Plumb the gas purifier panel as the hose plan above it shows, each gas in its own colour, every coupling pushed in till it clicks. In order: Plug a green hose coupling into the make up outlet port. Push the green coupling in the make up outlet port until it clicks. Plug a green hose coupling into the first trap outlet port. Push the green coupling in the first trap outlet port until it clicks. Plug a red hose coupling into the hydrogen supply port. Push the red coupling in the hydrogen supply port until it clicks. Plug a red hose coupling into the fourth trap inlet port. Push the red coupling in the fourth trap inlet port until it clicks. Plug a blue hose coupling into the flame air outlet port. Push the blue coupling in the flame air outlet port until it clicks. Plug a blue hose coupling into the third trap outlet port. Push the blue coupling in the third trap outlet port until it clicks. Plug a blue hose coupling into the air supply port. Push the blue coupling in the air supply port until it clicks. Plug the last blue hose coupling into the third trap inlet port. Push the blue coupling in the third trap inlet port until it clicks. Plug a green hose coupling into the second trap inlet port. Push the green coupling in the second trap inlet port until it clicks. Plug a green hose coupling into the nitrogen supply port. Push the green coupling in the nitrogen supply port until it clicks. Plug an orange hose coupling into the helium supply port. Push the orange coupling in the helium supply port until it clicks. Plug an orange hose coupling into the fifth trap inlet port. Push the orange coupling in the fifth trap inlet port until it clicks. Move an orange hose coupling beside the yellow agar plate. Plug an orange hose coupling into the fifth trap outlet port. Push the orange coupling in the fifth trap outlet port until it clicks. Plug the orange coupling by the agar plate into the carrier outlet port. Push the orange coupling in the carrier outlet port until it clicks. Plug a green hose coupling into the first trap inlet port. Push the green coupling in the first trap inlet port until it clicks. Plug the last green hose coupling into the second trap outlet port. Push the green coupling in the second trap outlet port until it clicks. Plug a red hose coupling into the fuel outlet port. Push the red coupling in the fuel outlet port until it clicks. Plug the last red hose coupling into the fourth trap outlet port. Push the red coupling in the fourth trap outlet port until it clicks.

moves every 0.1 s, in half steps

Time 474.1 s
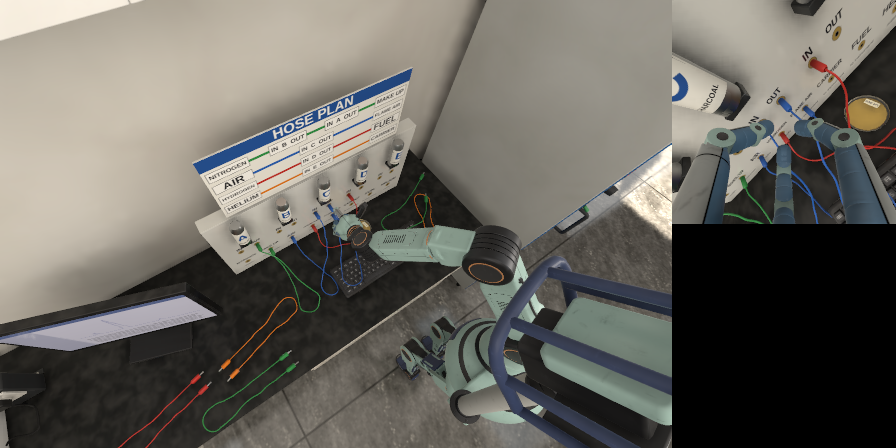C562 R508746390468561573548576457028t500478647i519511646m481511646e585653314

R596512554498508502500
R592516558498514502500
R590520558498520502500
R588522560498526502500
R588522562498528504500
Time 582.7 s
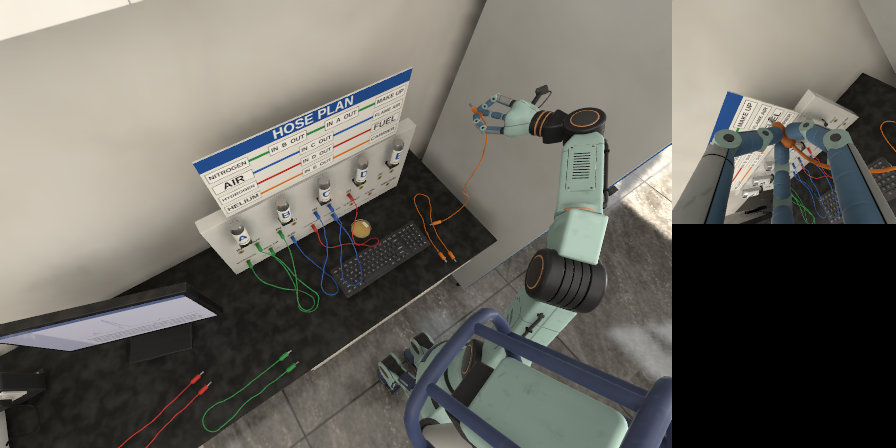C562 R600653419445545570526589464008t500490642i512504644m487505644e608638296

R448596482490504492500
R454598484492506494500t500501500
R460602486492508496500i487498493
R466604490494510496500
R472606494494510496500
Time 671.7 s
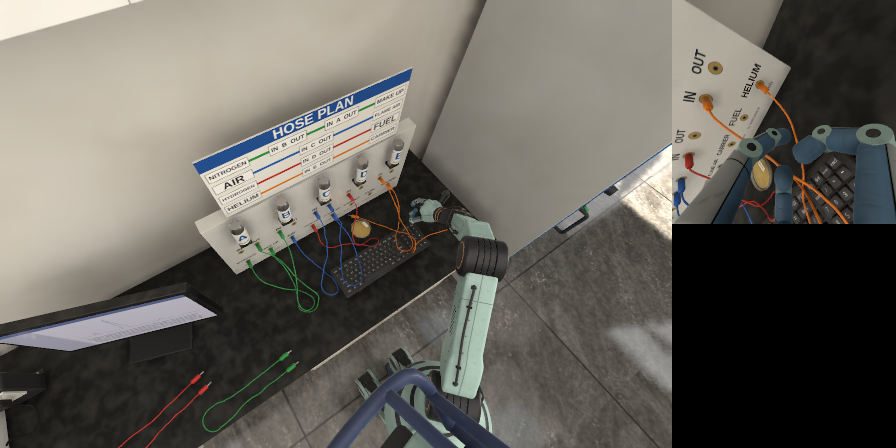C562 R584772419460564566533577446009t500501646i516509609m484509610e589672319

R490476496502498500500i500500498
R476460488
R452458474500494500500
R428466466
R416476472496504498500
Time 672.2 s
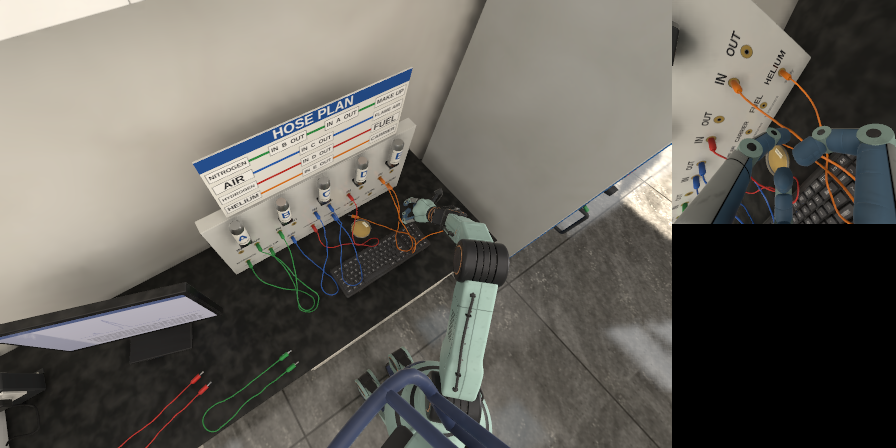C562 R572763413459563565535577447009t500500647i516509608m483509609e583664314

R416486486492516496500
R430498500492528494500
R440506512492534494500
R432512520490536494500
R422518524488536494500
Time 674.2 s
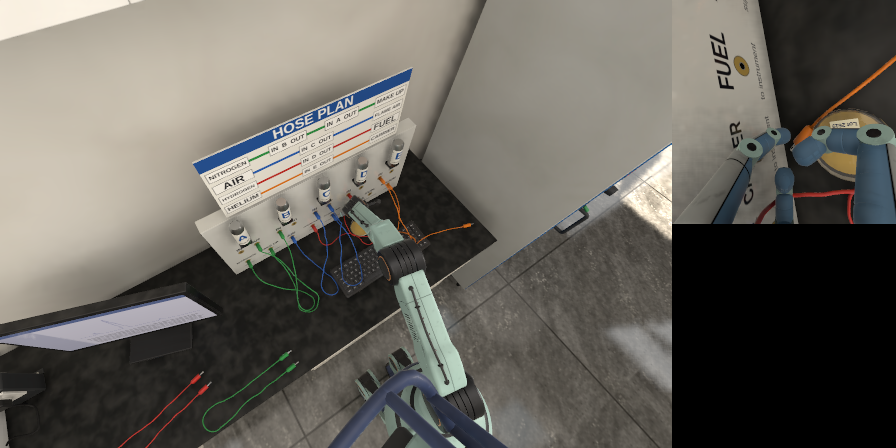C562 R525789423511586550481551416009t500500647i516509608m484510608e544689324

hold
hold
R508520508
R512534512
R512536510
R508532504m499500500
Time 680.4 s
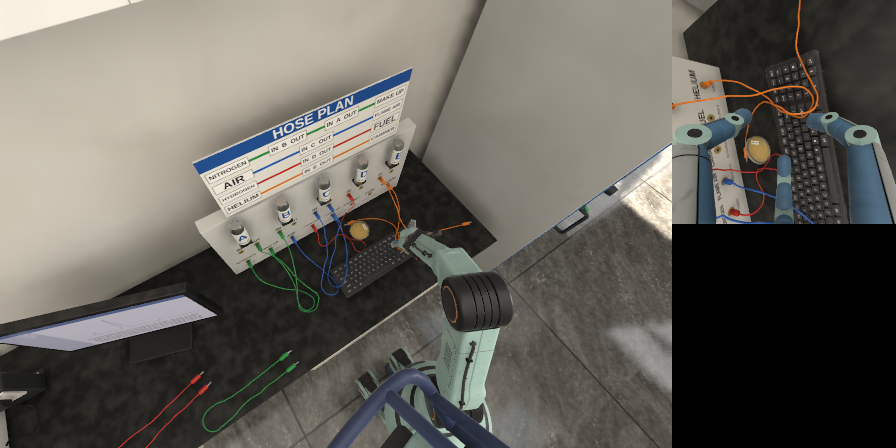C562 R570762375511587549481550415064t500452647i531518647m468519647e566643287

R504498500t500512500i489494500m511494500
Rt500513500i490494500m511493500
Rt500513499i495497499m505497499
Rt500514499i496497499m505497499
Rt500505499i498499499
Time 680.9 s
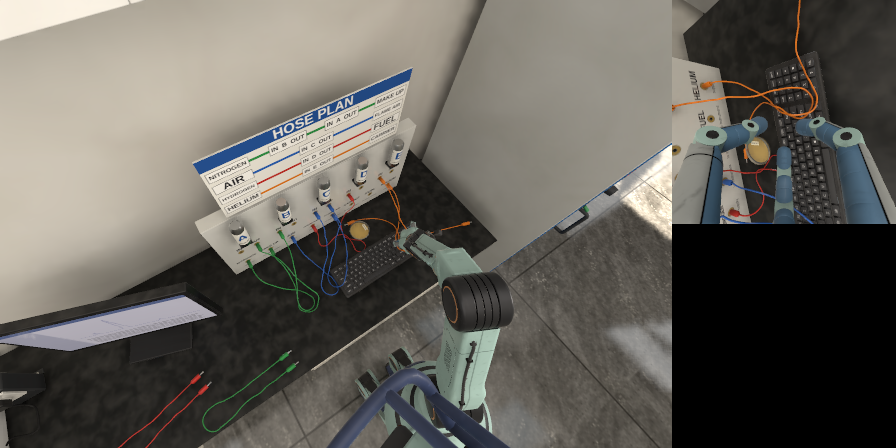C562 R571762375511587549481550416034t500472647i520512646m479512646e566643287

Rt500504498i492495497m508495497
Rt500504500i499500500m501499500
Rt500503501
Rt500502501i503502502
Rt500503500m499501501
Rt500510501i499500503m500500503
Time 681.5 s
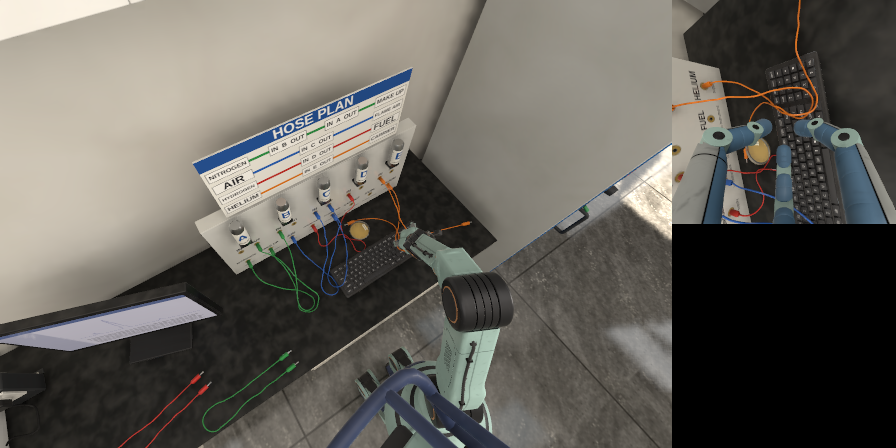C562 R571762375511587549481550416029t500476647i519511647m481511646e566643287

Rt500531498i501503507m497501507
Rt500547488i494501507m504497507
Rt500544485m505497505
Rt500527487i493499502m506496503
hold
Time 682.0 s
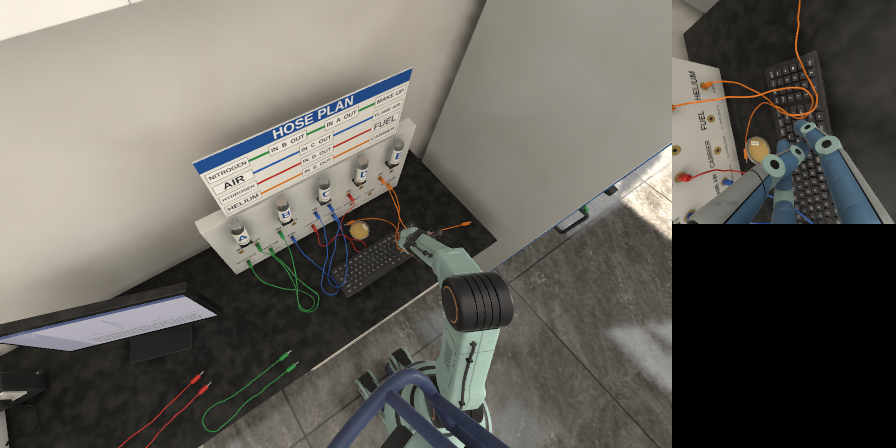C562 R571762375511587549481550416029t500527635i515513655m483509655e566643287

Rt500503498i497499500m503498500
Rt500496503i496497496m505497495
Rt500485510i496495484m505498483
Rt500476512i501496465m501500465
Rt500476510i507500459m496503459
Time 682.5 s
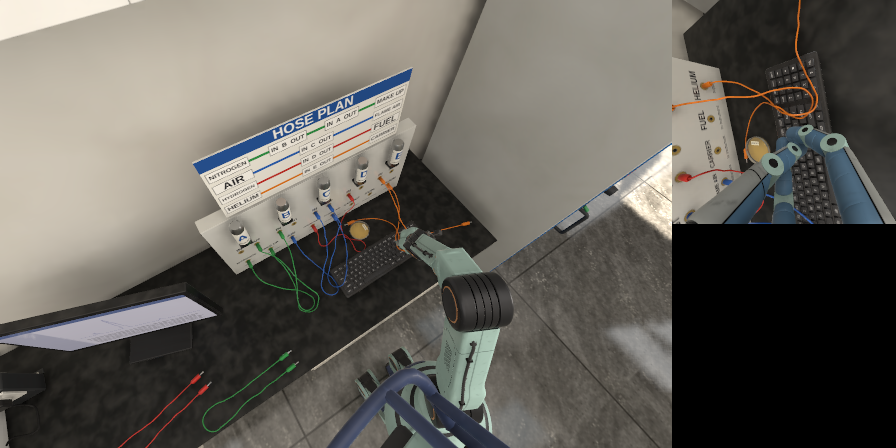C562 R571762375511587549481550416011t500522639i507507646m492504645e566643287

Ri508504469m493505472
Rt500486507i502504484m498505484
Rt500493502i503502495m497503494
Ri501501498
R502502502t500497501
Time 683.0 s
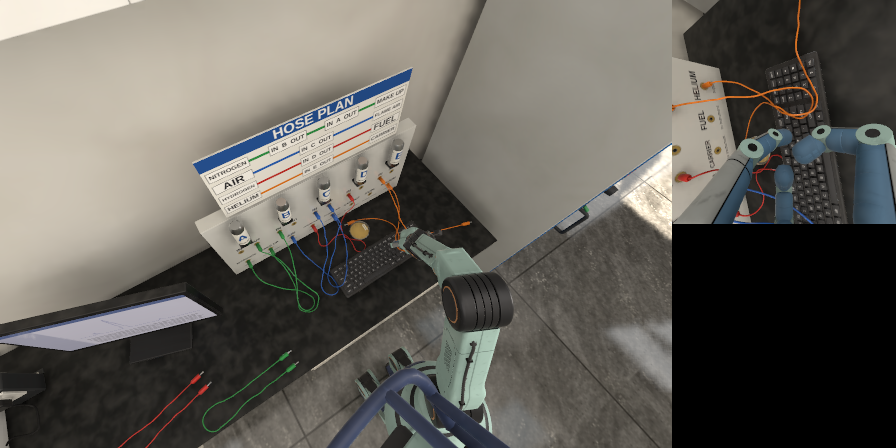C562 R571762375511587549481550416009t500502646i516509610m485509610e566643287

R510508510
R510510522504496498500m499500499
R492506546510486498500
R468500568516474500500
R448500574516470502500
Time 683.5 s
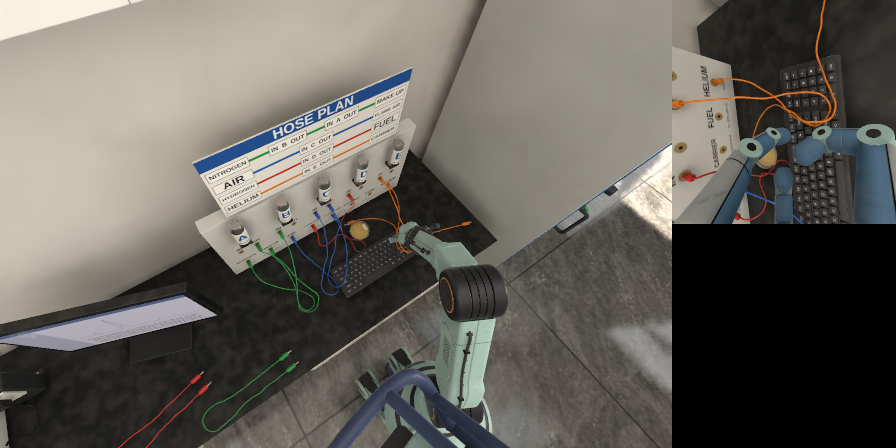C562 R570764382508584553487554417009t500500647i516510609m483509608e566646293

R438500572514468504500
R432504570510466506500
R430508568508466506500
R426514564502466504500
R424520562500466504500
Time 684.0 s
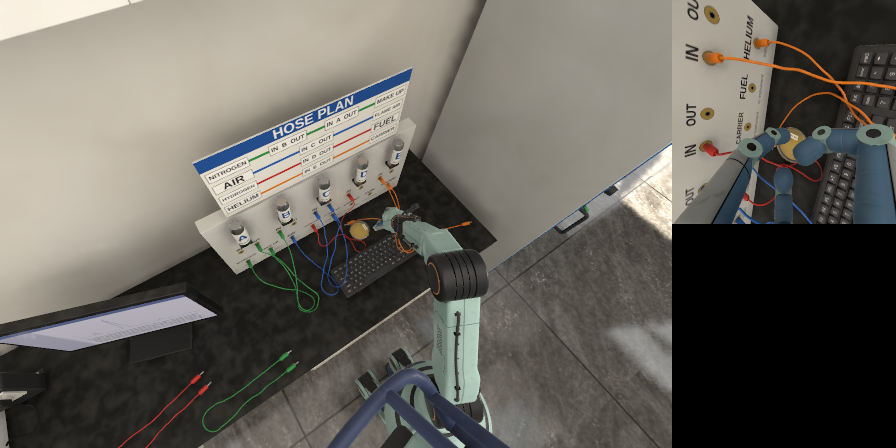C562 R552765401488578561510562422009t500500647i516510609m483509608e564655304

R426528562498466502500
R430538558496466498500
R438550550492468494500
R450558542490472490500
R464564536492478488500
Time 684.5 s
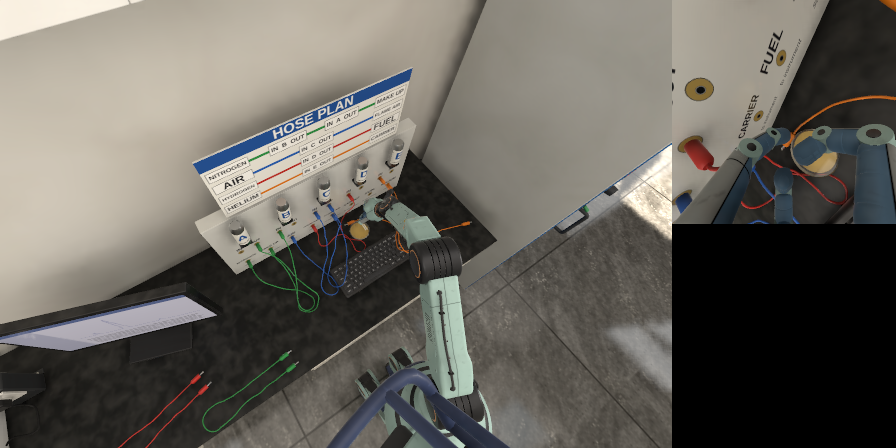C562 R532778417472583548537555426009t500500647i516510609m483509608e559673319

R478562526494486490500
R488548516496492494500
R494528506498496498500
R498514502
R500508500
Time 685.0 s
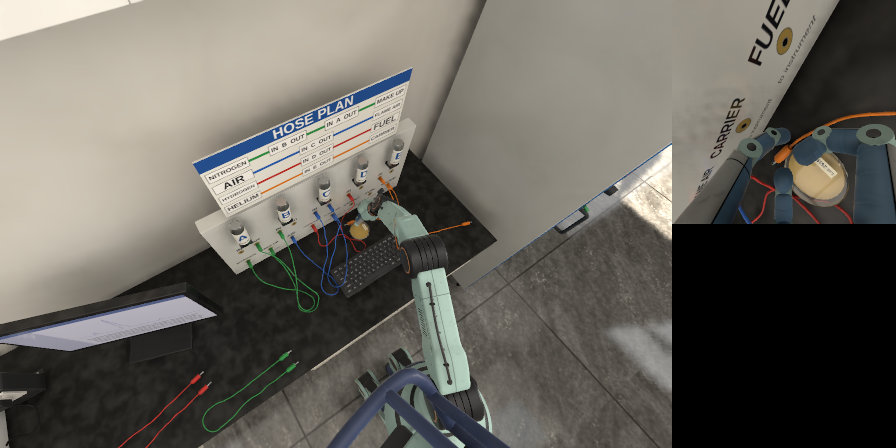C562 R529789420474587543546550427009t500500647i516510609m483509608e557684325

hold
hold
R500500500
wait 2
R494514504
R490528506498500500500
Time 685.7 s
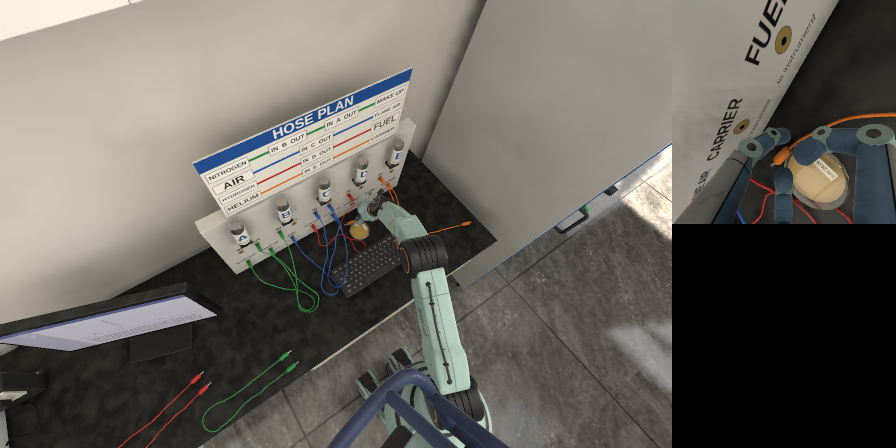C562 R529791421473586543546550427009t500500647i516510609m483509608e557685326

R492532504
R498526502
R500518500
R500516500
R498514500
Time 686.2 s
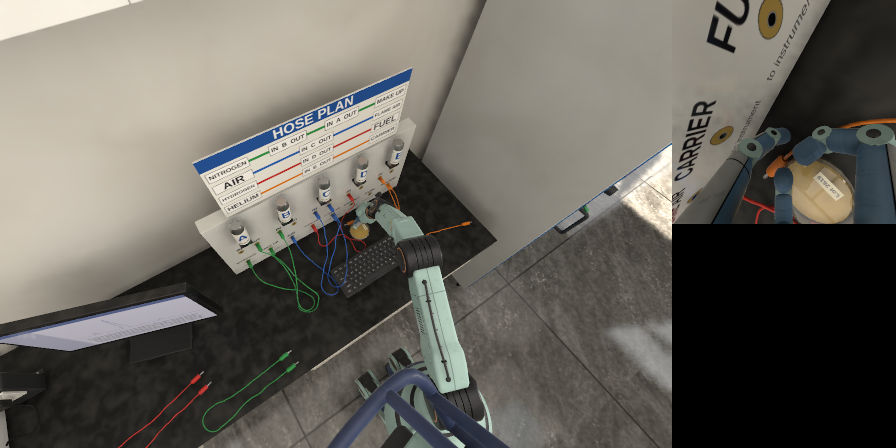C562 R528798421473587542546550426009t500500647i516510609m483509608e556690328

R498512500
R500506500
hold
R506500496
R512500490
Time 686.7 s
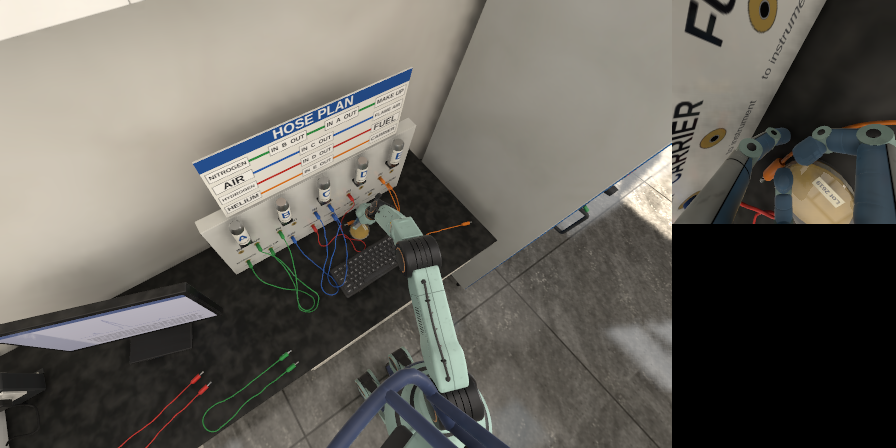C562 R528799421473587542546550426009t500500647i516510609m483509608e556691328

R518500486
R524500484
R526498482
R526500480
R524500480
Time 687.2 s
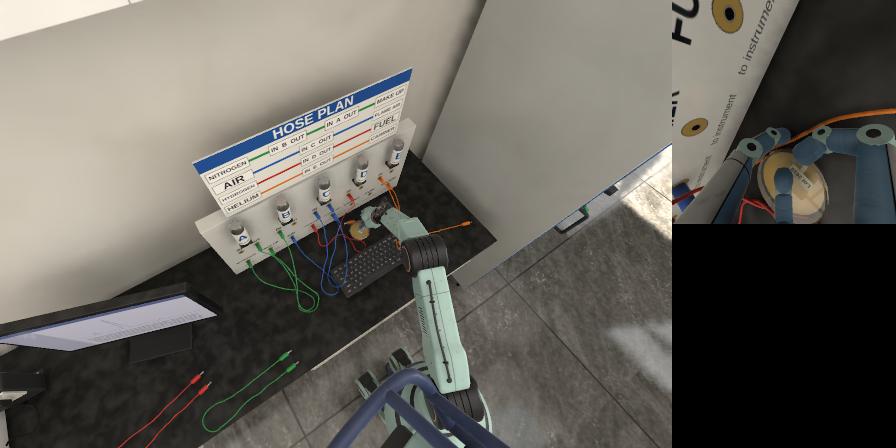C562 R534799417473587542546550426009t500500647i516510609m483509608e559686327

R526500480
R526500480
R526500482
R520500486
R512498490
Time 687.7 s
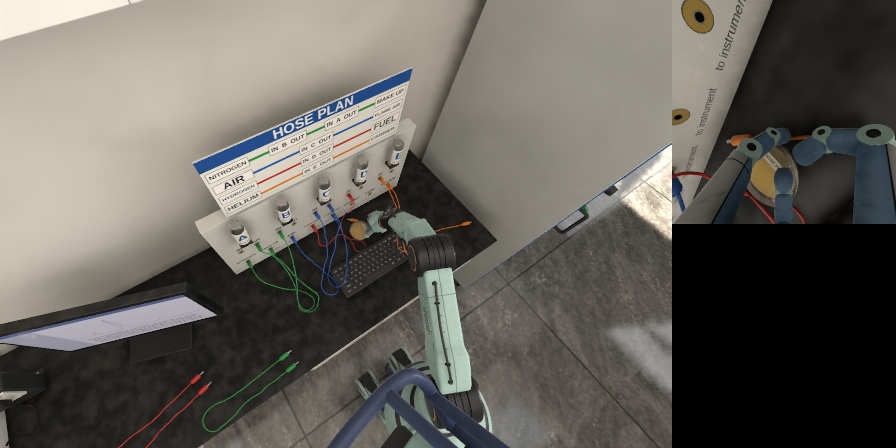C562 R541799412473587542546550426009t500500647i516510609m483509608e562682325

R504482496
R500460498
R506436490
R516420478
R520428470
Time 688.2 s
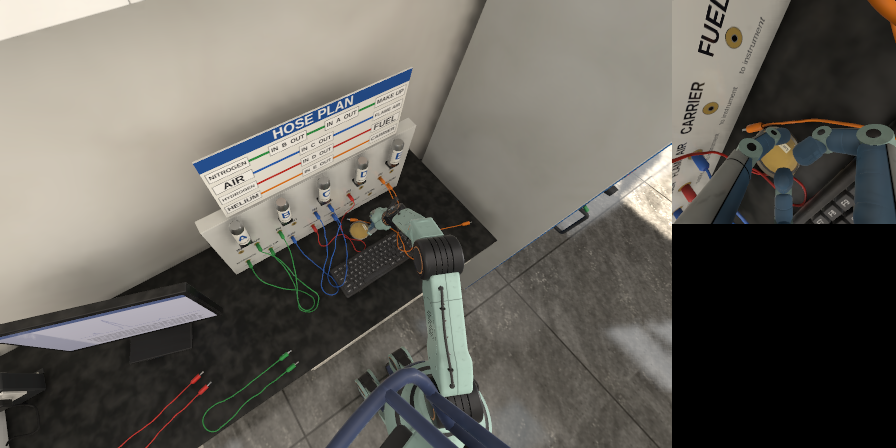C562 R542789410474587542546550427009t500500647i516510609m483509608e564672319

R520446470
R518456472
R516460474
R510474482
hold
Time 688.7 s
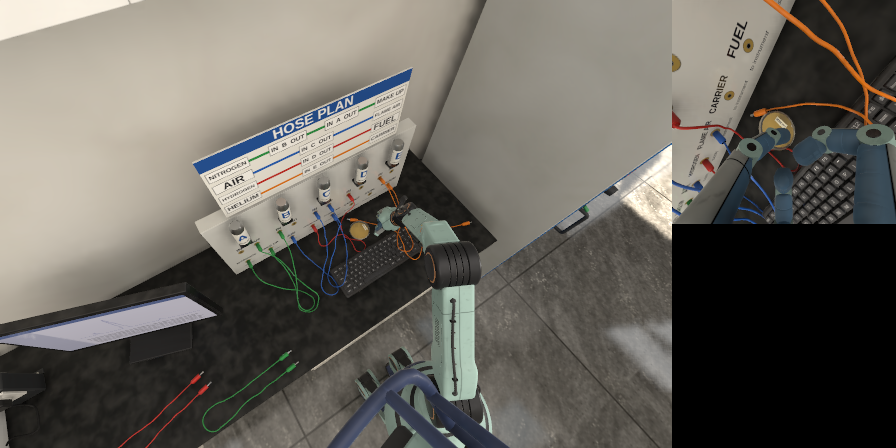C562 R547774402473587543546550427009t500500647i516510609m483509608e566662311

hold
R500502500
hold
Rt500499500m500500501
Rt500488504i503502511m497502511
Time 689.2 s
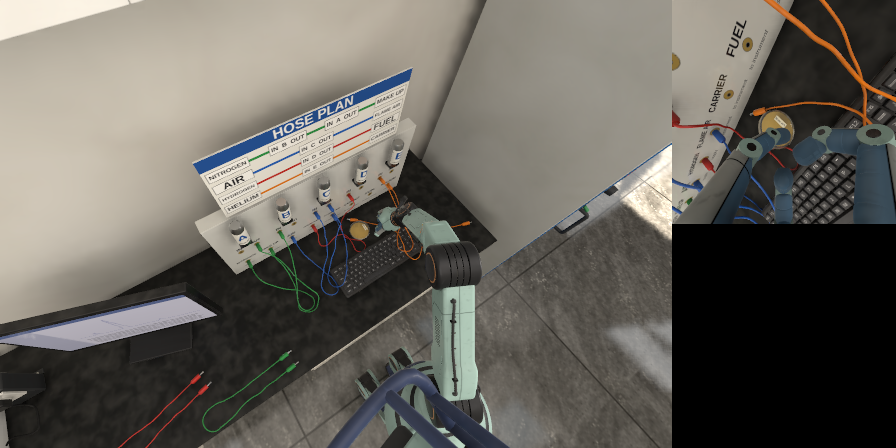C562 R547774402474587542546550426009t500500647i516510609m483509608e566662311

Rt500464508i518510530m483510531
Rt500442506i541523538m460523538
Rt500437498i549528526m452528526
Ri536520510m465521510
hold
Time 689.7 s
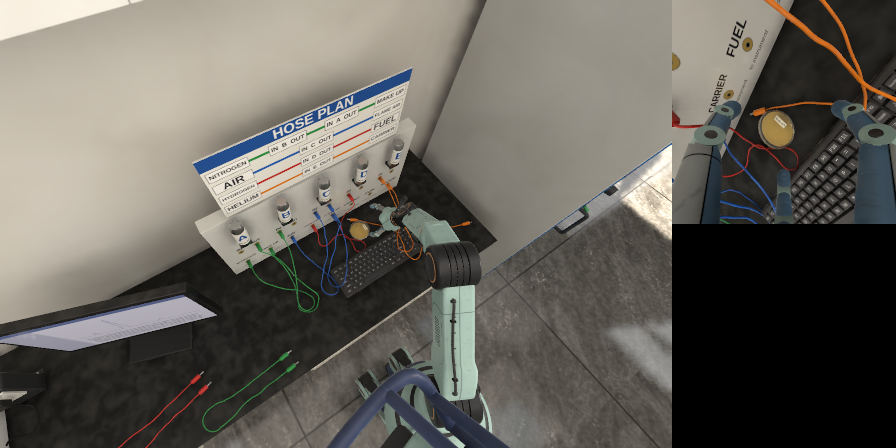C562 R547774402474587542546550426127t500430651i563536648m437536648e566662311

Rt500488495i508505498m492505498
Ri504503499
R502498500500502500500t500500498i496498499m503498499
R516486498502508500500t500515500i490494500m510494500
R534474496506518500500t500514500m510494500
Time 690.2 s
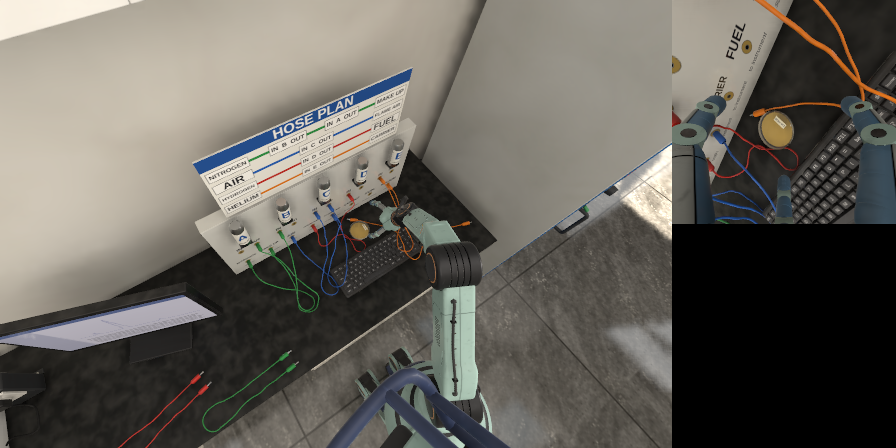C562 R548774402474587543545550426139t500422647i567539647m433539647e566660310

R550470498508526502500t500510500i491495500m510494500
R560474500508532502500t500504499i491495499m510494499
R566480502508536500500t500503500i491495500m510494500
R568486502508536500500t500504500i490494500m510494500
R570490502508536500500t500507500i489494500m511494500
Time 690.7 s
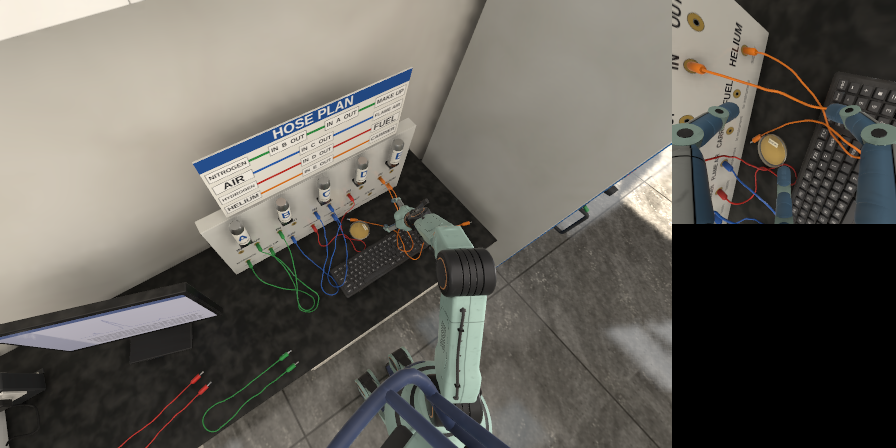C562 R565766402488582556520557420103t500437647i551529647m450528647e570655305

R572494500508536498500t500508500i490494500m510494500
R572498500506536498500t500508500i490494500m510494500
R574500500506536498500t500508500i490494500m510494500
R574502500506536498500t500508500i490494500m510494500
R574504500506536496500t500508500i490494500m510494500
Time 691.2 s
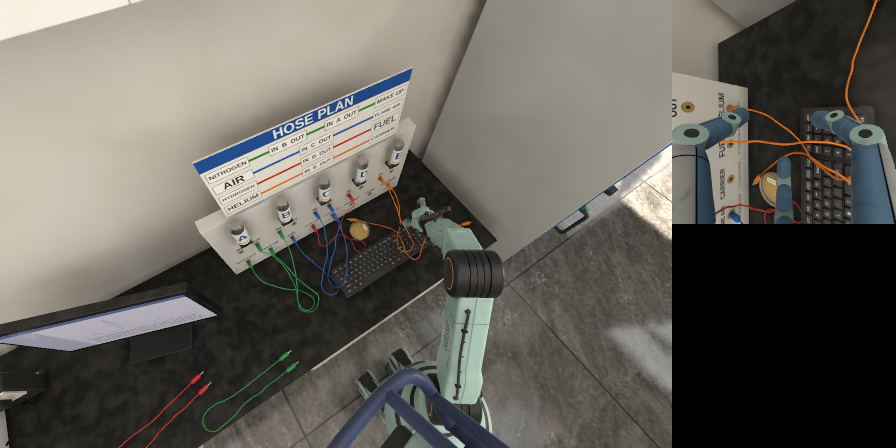C562 R586765402509579561493562422072t500449647i536521647m465520647e573654304

R572508500506536496500t500511500i489494500m511494500
R572510500506536496500t500512500i489494500m511494500
R570510502506536496500t500512500i489494500m510495500
R568510504506536496500t500513500i495497500m505497500
R568512506506538496500t500513500i495497500m503498500
